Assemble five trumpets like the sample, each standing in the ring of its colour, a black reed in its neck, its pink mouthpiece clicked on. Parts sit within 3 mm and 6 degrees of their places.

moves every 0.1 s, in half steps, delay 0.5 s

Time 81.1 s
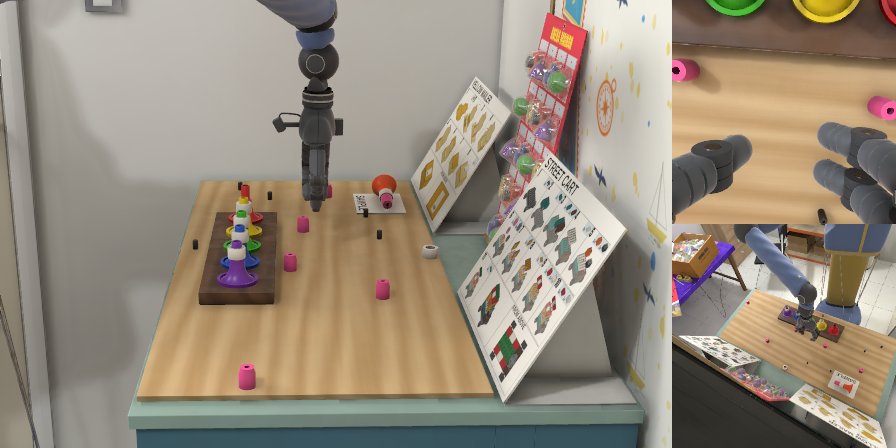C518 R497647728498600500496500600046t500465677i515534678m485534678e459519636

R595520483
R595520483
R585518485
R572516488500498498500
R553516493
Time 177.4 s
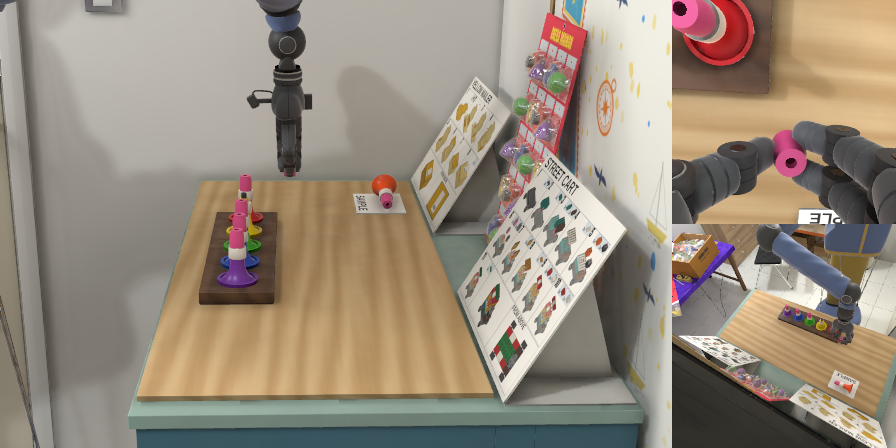C518 R475640771501600506496494600010t500484675i515515677m485516677e461515663

R464494429
R472498447
R479502463
R486504479
R492502490
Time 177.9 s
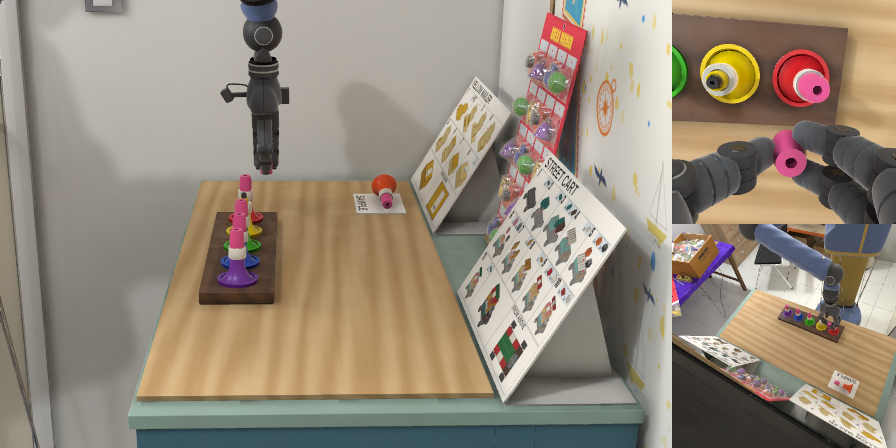C518 R464634747501600506496494600010t500484675i515515677m485516677e458511639

R496500497
hold
hold
hold
R485508501504502499500
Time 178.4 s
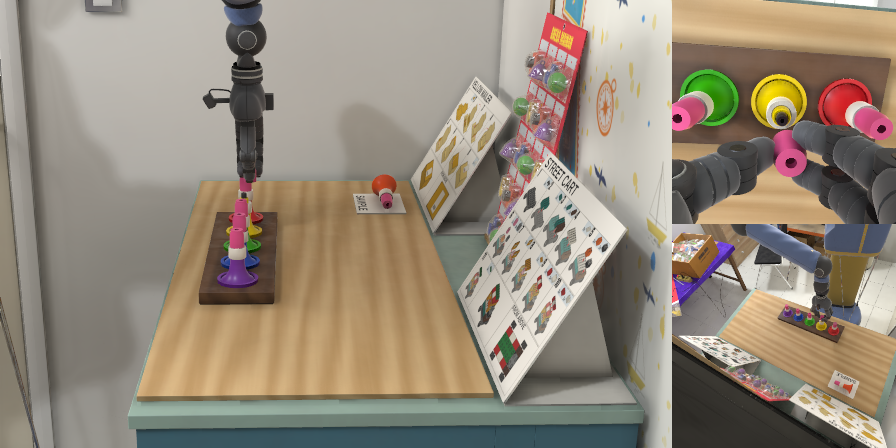C518 R459635736500600505496495600010t500484675i515515677m485516677e456512630

R476520499506502499500
R480524498506500499500
R492520500
R498518502
R497516504e502508500
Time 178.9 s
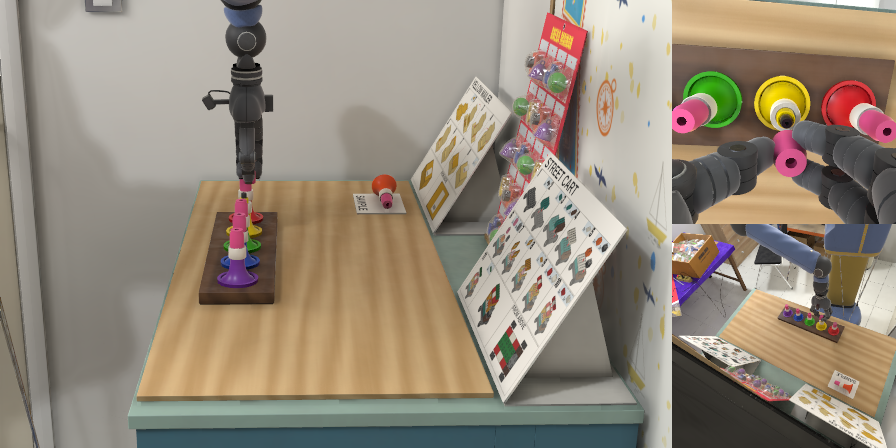C518 R458636735500600506496494600010t500484675i515515677m485516677e456513629

R497514504
R498512502
R498514500
R498516500
R498518502
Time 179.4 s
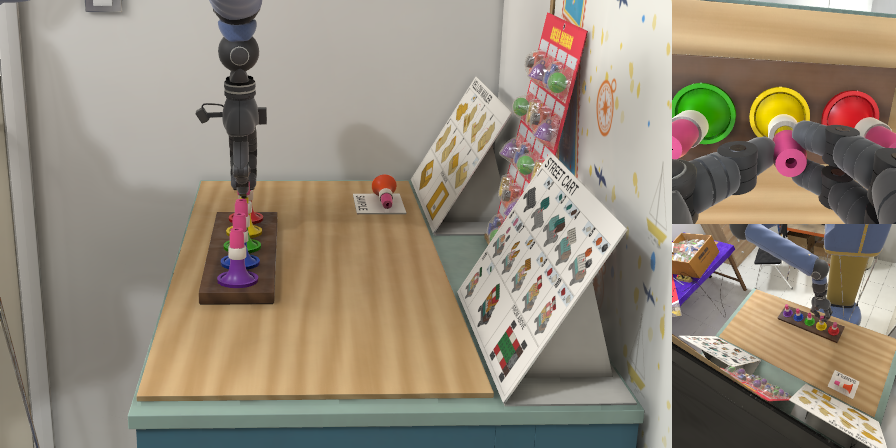C518 R456642735500600509496491600010t500484675i515515677m485516677e456517627

R498520502
R498520502
R498520500
R498510500
R498500502
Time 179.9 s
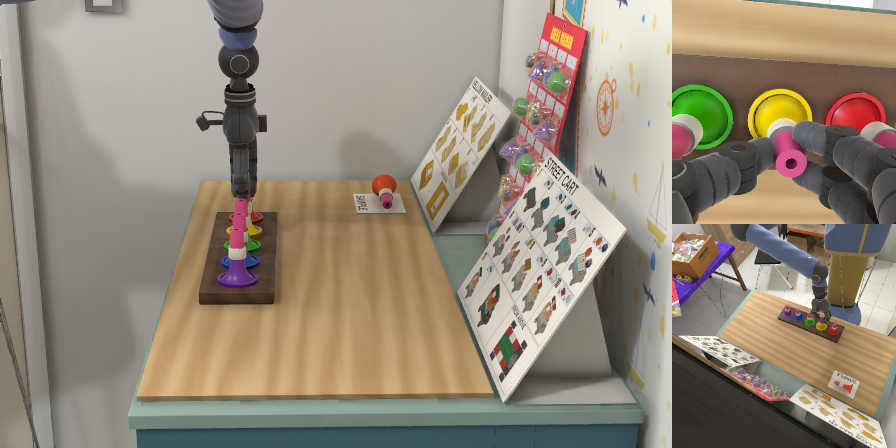C518 R456645735500600509496491600010t500484675i515515677m485516677e456519628

R498498502
hold
hold
R496498501t500512495i500490496m500490496
Rt500500499i500499500m500499500
